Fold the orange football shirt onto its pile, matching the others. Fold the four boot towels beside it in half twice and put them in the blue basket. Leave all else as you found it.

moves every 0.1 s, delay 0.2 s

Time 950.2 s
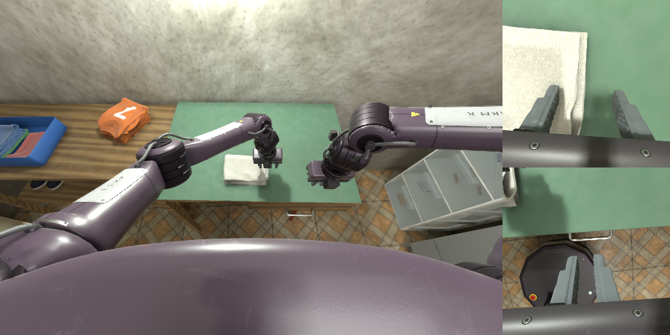C560 R552635314500599514600500500016e614534281 L517673352511598514599490494057e452581300 E500560

L490491499499500499500
L487492499499500499495
L484493499499500499500
L481494500
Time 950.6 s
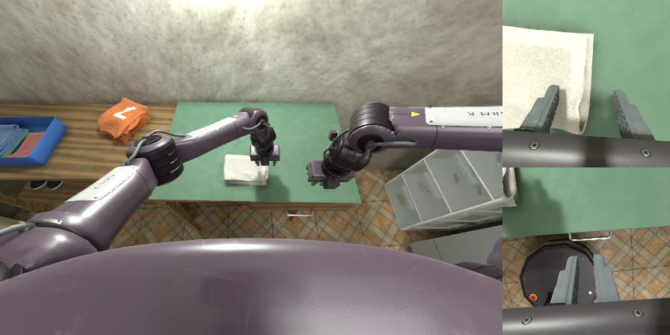C560 R552635314500599514600500499016e614534281 L513669352512598513599489494057e446581301 E500560

L477494500499500499500
L476494500
L475496500499500499500
L475497500
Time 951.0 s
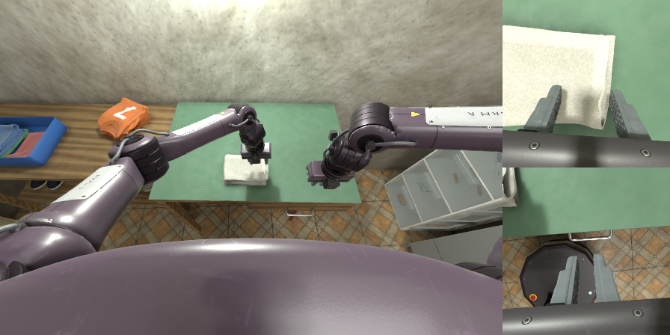C560 R552635314500599514600500499016e615534281 L504666353513598512599487495052e437580301 E500560

L475498500499500499500
L477499500498500499500
L478500499
L479501499499500499500
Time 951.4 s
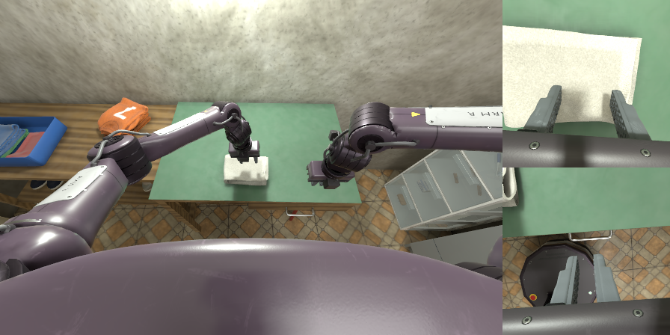C560 R553635314500599514600500499016e615534281 L494666354514598510599486495052e428580300 E500560

L480502500499501499500
L481503500499501499500
L481504500499500499500
L481506499499500499500
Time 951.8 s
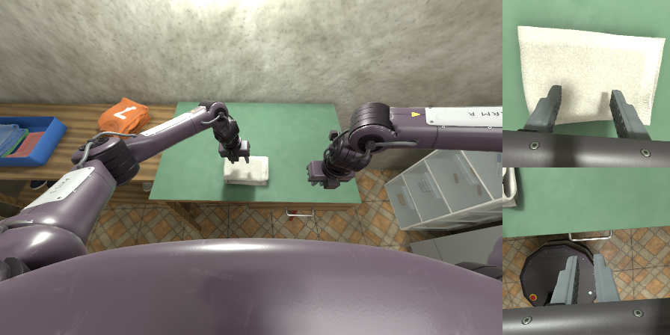C560 R553635314500599514600500499016e615534281 L486667354516598508599485494052e422580299 E500560

L483506499499500499500
L484506500
L486505500499500499500
L486506499
